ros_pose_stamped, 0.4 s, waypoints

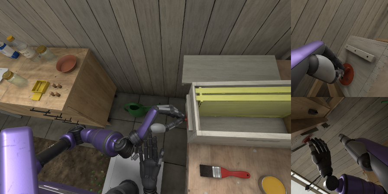R 305 -193 790, 30 21 93, 95 1 -31, 49, tips 97 182 130, 46 246 176, 8 269 179, -31 253 170, -69 211 155. L 540 -365 956, 20 -95 -25, -93 -10 -35, 0, tips 25 -78 214, 36 -95 219, 7 -90 218, -22 -89 213, -48 -93 191. Camera 330 -322 1684, 39 21 -90, 17 -97 -15
right_pose: {position: {x: 0.3050, y: -0.1931, z: 0.7901}, orientation: {x: -0.186, y: 0.037, z: -0.677, w: 0.711}}
right_gripper: {position: 0.0493}
right_thumb: {thumb_x: 0.0973, thumb_y: 0.1819, thumb_z: 0.1303}
right_index: {index_x: 0.0460, index_y: 0.2462, index_z: 0.1759}
right_middle: {middle_x: 0.0077, middle_y: 0.2685, middle_z: 0.1787}
right_ring: {ring_x: -0.0309, ring_y: 0.2534, ring_z: 0.1703}
right_little: {little_x: -0.0689, little_y: 0.2108, little_z: 0.1547}
left_pose: {position: {x: 0.5400, y: -0.3649, z: 0.9562}, orientation: {x: 0.512, y: -0.603, z: 0.538, w: 0.292}}
left_gripper: {position: 0.0000}
left_thumb: {thumb_x: 0.0251, thumb_y: -0.0784, thumb_z: 0.2138}
left_index: {index_x: 0.0362, index_y: -0.0947, index_z: 0.2190}
left_middle: {middle_x: 0.0070, middle_y: -0.0903, middle_z: 0.2175}
left_ring: {ring_x: -0.0217, ring_y: -0.0894, ring_z: 0.2129}
left_little: {little_x: -0.0483, little_y: -0.0930, little_z: 0.1915}

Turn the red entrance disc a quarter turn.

right_pose: {position: {x: 0.3053, y: -0.1929, z: 0.7896}, orientation: {x: -0.191, y: 0.036, z: -0.679, w: 0.708}}
right_gripper: {position: 0.0504}
right_thumb: {thumb_x: 0.0972, thumb_y: 0.1823, thumb_z: 0.1303}
right_index: {index_x: 0.0464, index_y: 0.2504, index_z: 0.1700}
right_middle: {middle_x: 0.0076, middle_y: 0.2686, middle_z: 0.1786}
right_ring: {ring_x: -0.0311, ring_y: 0.2536, ring_z: 0.1701}
right_little: {little_x: -0.0696, little_y: 0.2145, little_z: 0.1492}
left_pose: {position: {x: 0.5360, y: -0.3674, z: 0.9535}, orientation: {x: 0.429, y: -0.646, z: 0.598, w: 0.200}}
left_thumb: {thumb_x: 0.0276, thumb_y: -0.0830, thumb_z: 0.2120}
left_index: {index_x: 0.0364, index_y: -0.0864, index_z: 0.2160}
left_middle: {middle_x: 0.0072, middle_y: -0.0884, middle_z: 0.2170}
left_ring: {ring_x: -0.0217, ring_y: -0.0893, ring_z: 0.2129}
left_little: {little_x: -0.0481, little_y: -0.0932, little_z: 0.1915}
